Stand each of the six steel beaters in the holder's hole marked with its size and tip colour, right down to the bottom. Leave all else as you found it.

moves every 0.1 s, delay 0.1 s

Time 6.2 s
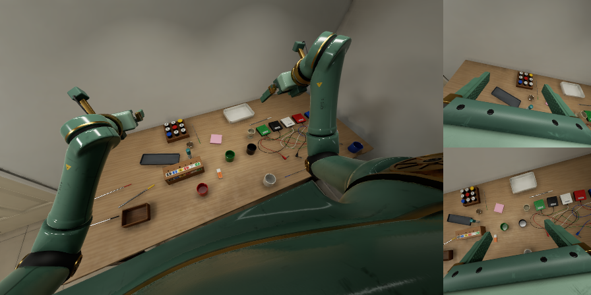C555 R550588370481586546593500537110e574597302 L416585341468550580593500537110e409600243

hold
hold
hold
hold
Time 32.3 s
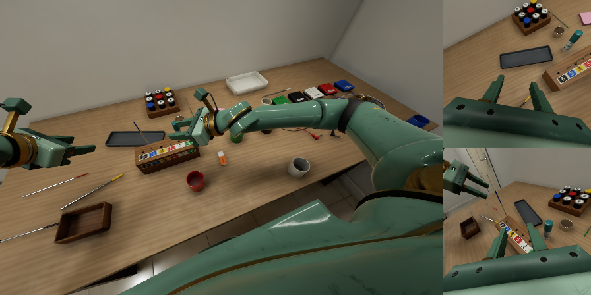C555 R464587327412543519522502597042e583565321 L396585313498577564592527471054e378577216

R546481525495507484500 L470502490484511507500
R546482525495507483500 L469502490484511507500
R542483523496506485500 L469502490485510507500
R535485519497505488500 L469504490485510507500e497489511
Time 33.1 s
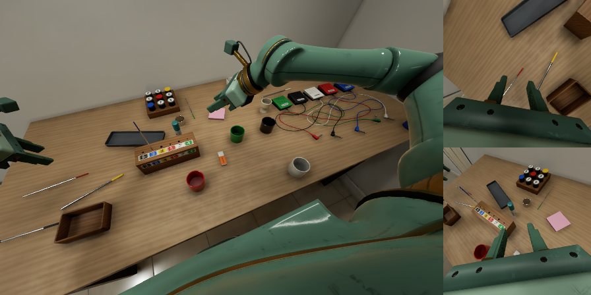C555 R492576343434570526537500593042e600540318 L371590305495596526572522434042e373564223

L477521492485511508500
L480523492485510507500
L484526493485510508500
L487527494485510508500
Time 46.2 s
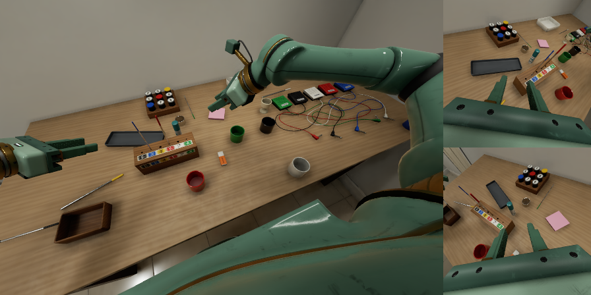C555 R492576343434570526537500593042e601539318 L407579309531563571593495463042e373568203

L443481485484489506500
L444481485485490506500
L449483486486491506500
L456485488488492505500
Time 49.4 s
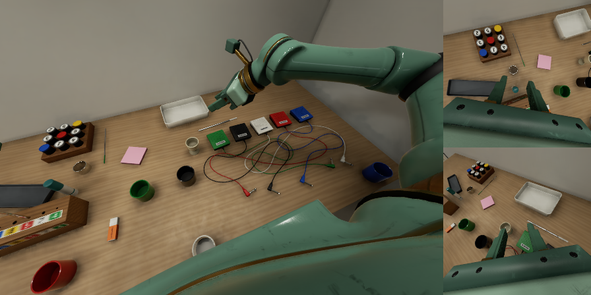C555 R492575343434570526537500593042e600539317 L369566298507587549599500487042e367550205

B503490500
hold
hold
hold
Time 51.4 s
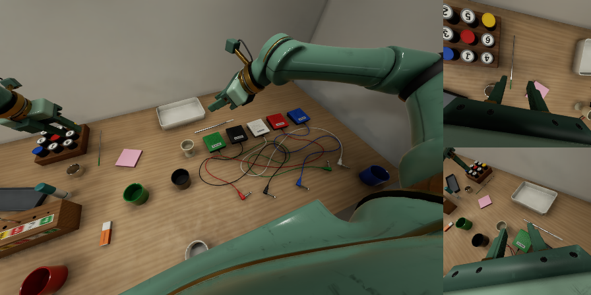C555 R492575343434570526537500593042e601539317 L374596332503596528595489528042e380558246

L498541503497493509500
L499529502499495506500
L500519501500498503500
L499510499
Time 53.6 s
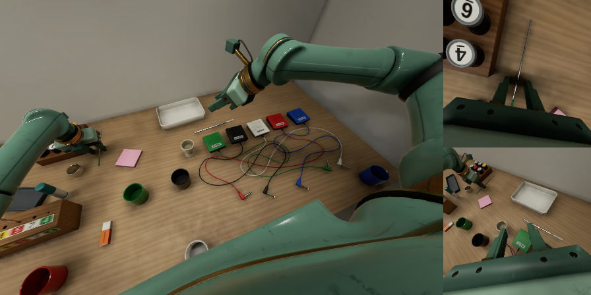C555 R492575343434570526537500593042e600539318 L373626335489597524592500540032e388570250

hold
hold
hold
L499499499
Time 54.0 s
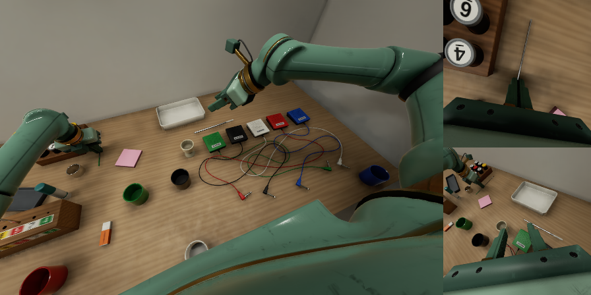C555 R492575343434570526537500593042e600539318 L373626335490597524592500540003e388571250

L499488500
L500473500
L500457499
L501448498
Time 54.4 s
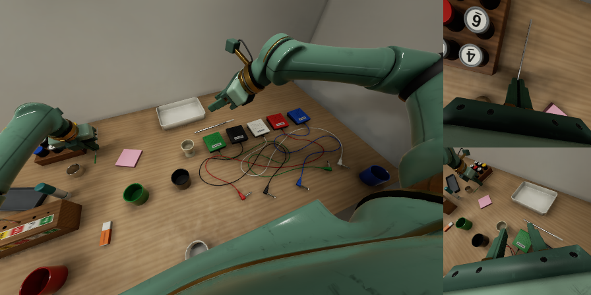C555 R492575343434570526537500593042e601539317 L373619335489596524592500540003e387569249

L501443496
L503442495
L503441492
L504442490
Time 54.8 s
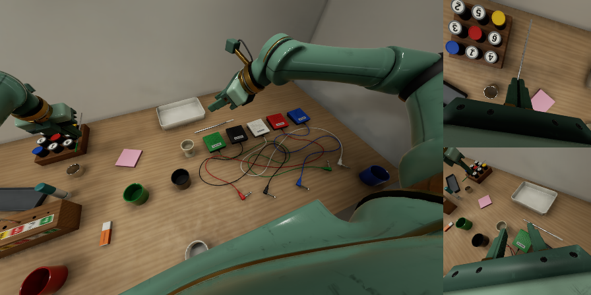C555 R492575343434570526537500593042e601539317 L374593333489596524592500540003e382558249

L504446489
L505454490
L504466492
L502477495
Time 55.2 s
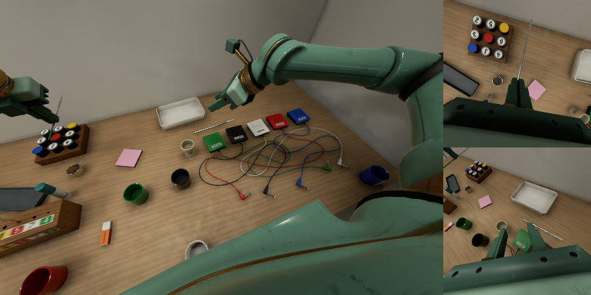C555 R492575343434570526537500593042e601539317 L375576329489596524592500540003e379551248

L501488497
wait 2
L500499500
hold
R501500504498503500500
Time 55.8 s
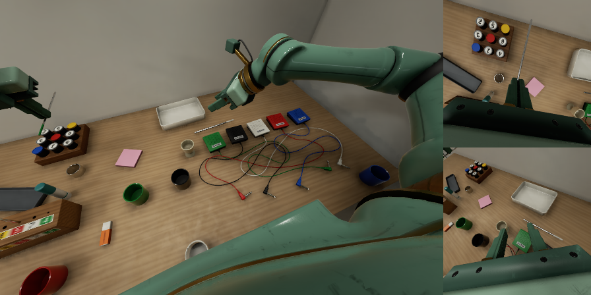C555 R492575343434570526537500593042e601539317 L376571328490597524592500539003e378547248

R501500509495507500500
R501500512493511500500
R501500513491514500500
R502500514490516500500
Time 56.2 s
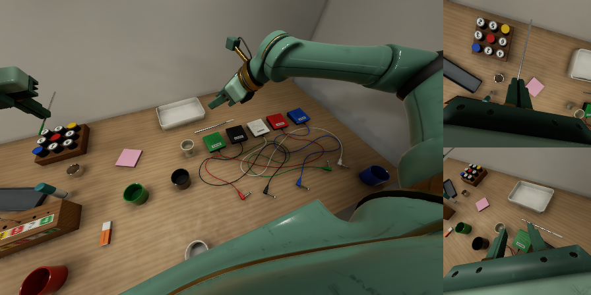C555 R492576346436572528545505589042e599539318 L376571328490597524592500539003e378547248

R502500515490517500500
R502500514490516499500
R502501514490516499500
R502501514490516500500
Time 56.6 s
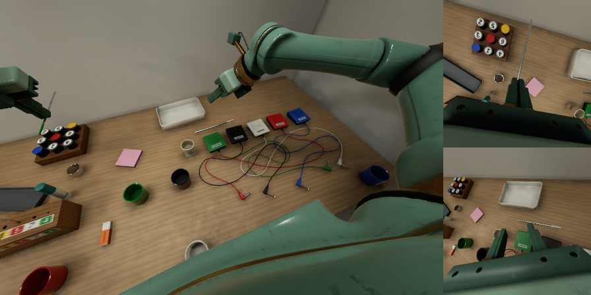C555 R493576352444577531564517575042e595537321 L376571328490597524592500539003e378547248

R503502514490517500500
R502502514490517500500
R502503514490516500500
R502505513490516500500
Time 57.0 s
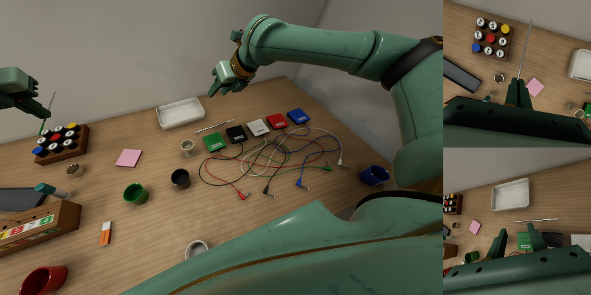C555 R494577358451582532580526554042e591536323 L376571328490597524592500539003e378547248

R502506512490516499500
R502506512490516499500
R502507511490516500500
R502509510490516500500
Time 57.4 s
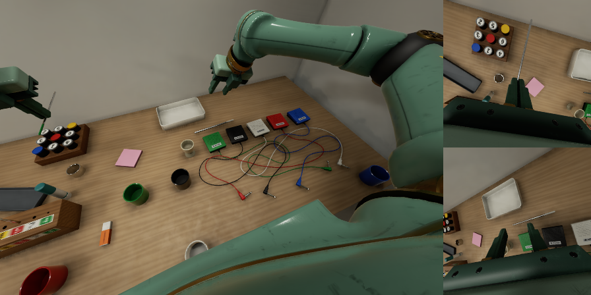C555 R494579364459587529590532530042e586534325 L376571328490597524592500539003e378547248

R502510510490517500500
R501511508490516500500
R502512507490516500500
R502513505489516500500
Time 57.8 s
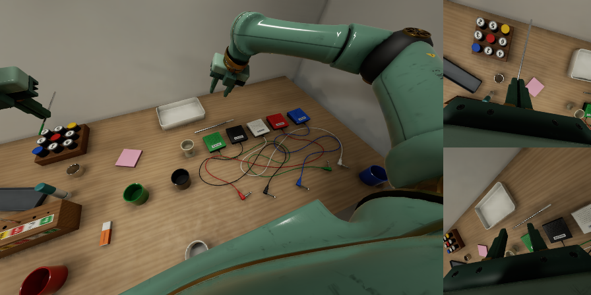C555 R495584368466591525594534503042e582534327 L376571328490597524592500539003e378547248

R501513505490516500500
R501513504490516499500
R501514502490516499500
R501514501490516500500e489499503
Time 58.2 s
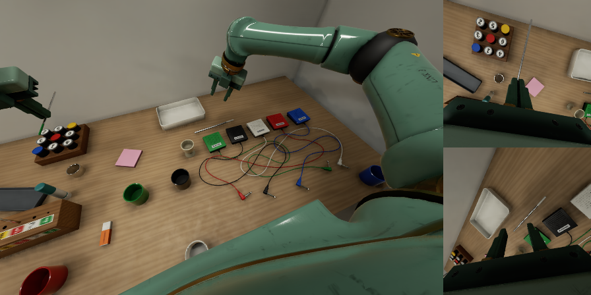C555 R496589371472594518592532476042e577535328 L376571328490597524592500539003e378547248

R501514501490516500500
R501514501490516500500
R501514500490517500500
R501514500490516500500
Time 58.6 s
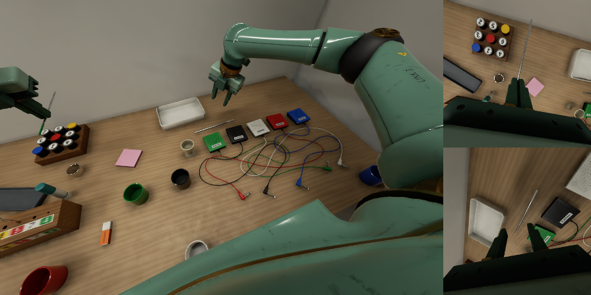C555 R496596371476597510583526451042e572535330 L376571328490597524592500540003e378547248

R501514500490516500500
R500514499490516500500
R500513500490516500500
R500513500490516500500
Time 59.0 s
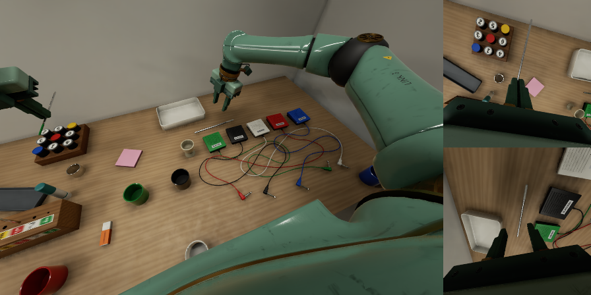C555 R496602371478597501569517429042e568538330 L376571328490597524592500539003e378547248

R500514500490516500500
R500513500491514500500
R500513500492512500500
R501512500495509500500
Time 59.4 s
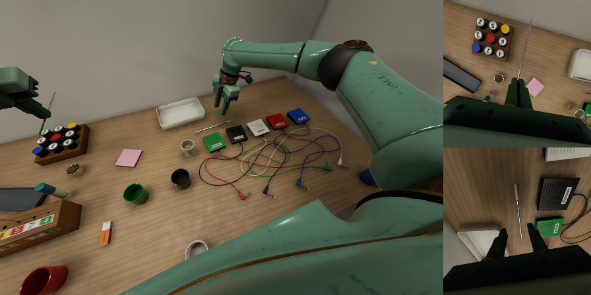C555 R496608371477597492551505414042e564541331 L376571328490597524592500539003e378547248

R501511501497505500500
R500508500
R500504500
hold
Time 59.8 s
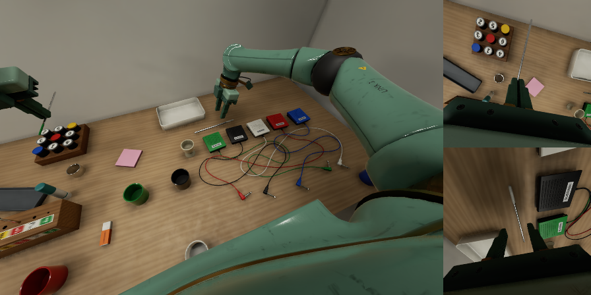C555 R496613372477596488544500410042e562543331 L376571328490597524592500539003e378547248

hold
hold
R500511497500500500490
R499523495
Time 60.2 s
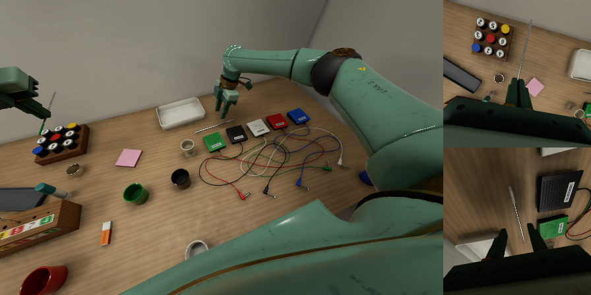C555 R496613372476597489544500410042e562544331 L376571328490597524592500539003e378547248

R499529496
R500527498
R500521498
R500513499
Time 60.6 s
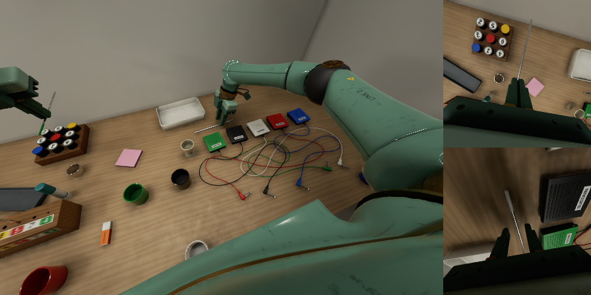C555 R496625370477596488544500410032e560551330 L376571328490597524592500539003e378547248

R500507500
R500505500
R500503500
hold
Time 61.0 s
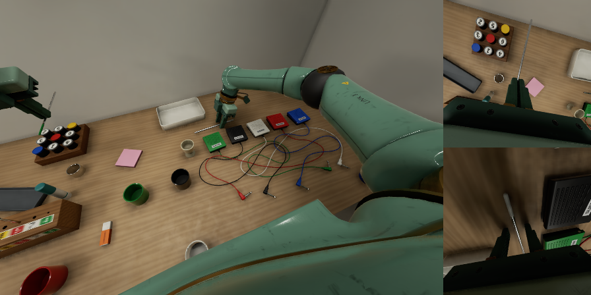C555 R496628370476596488544500410033e559552330 L376571328490597524592500539003e378547248

hold
R500501500501500500468
hold
hold
hold
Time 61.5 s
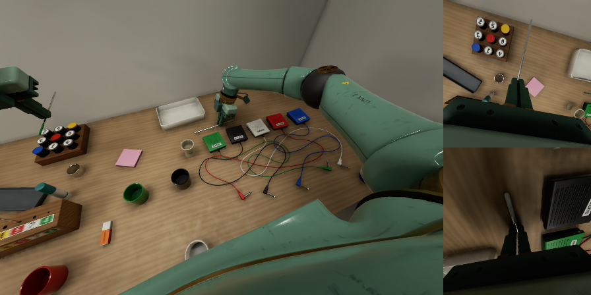C555 R496628370477597489544500410006e559552330 L376571328490597524592500539003e378547248

R500495499500499500500 L501496497
R500484499 L503489493
R500471500502495499500 L505482488
R501462499504490498500e506476503 L506479485
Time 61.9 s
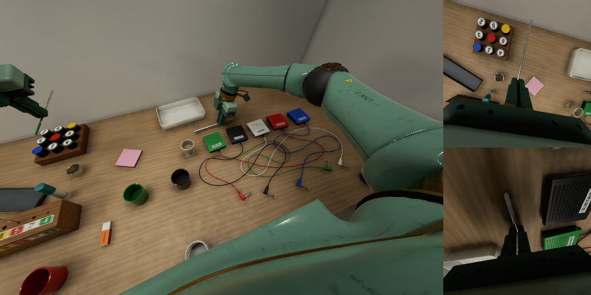C555 R496622370477597489547501411006e561549330 L377567325489596524592500540003e377545246

R501459498505485498500e506474502 L506481486
R502460497505483498500 L504486489
R502461496506482498500 L502491494
R501461495506482497500 L501496497
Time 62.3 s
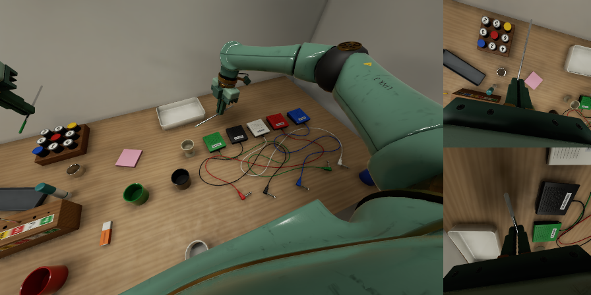C555 R496608370482598492563506423006e563541331 L378562321489596524592500539003e375541244

R501462494506483497500
R502462492506483497500
R502461491506482498500
R502461490506482498500
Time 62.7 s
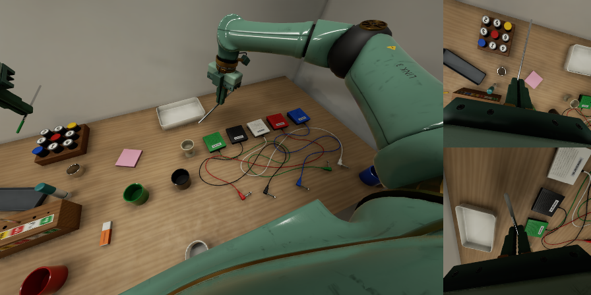C555 R497592367487599498581510442006e566533330 L378561321490597524592500539003e375541244

R502462490506482497500
R502463490506483497500
R501462489506483497500
R501462489506482498500
